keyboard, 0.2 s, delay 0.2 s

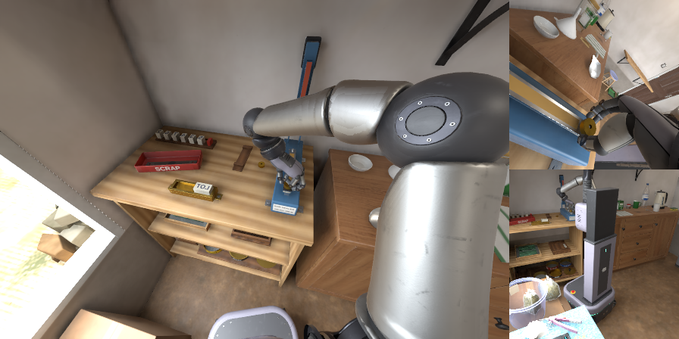R 99 384 316, 0 100 0, 88 0 -48, 26, tips 12 19 104, 21 58 105, 5 59 105, -8 36 47. Base. Head -7 46. Camera 1282, 0 72 70, 100 0 0

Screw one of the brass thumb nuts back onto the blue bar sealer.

> d1 q23 z6 thumb 0 -1 0 ring 0 -1 4
